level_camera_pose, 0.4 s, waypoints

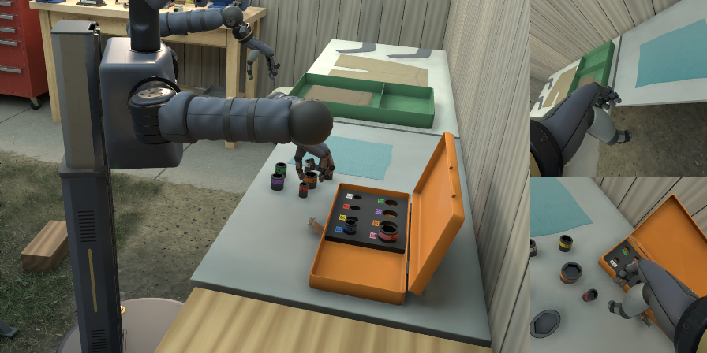R 158 642 1339, 0 100 0, 100 0 0, 37, tips 14 21 124, 24 73 126, 6 73 125, -10 40 66, -21 39 59. L 15 521 1862, 1 100 0, -97 0 -24, 60, tips 15 -9 124, 21 -84 126, 4 -85 125, -12 -85 122, -28 -87 109. Base. Camera 726, 2 44 90, 100 -5 0
R539661585500600500600500500037t500500500i500500500m500500500r500500500l500500500 L504630715501600500403500476060t500500500i500500500m500500500r500500500l500500500 B500500500

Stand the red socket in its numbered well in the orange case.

R535664593500600499600500508037m500500499r500500499l500499501 L504630716500600499403500476060m500501500l500500501
